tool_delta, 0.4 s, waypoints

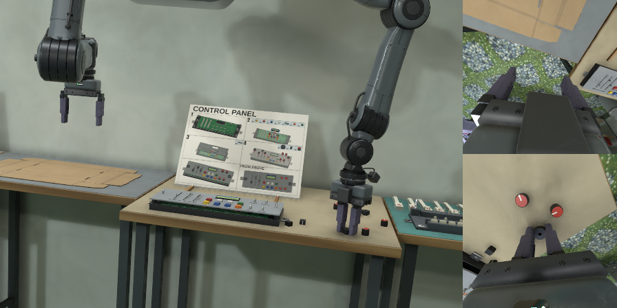R 334 386 1297, 0 100 0, 75 0 -66, 25. L -432 186 1533, 0 100 0, 100 0 -7, 94. Base. Camera 401, 1 16 99, 100 -8 0

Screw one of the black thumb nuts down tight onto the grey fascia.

R494486469500500490477 B500500500
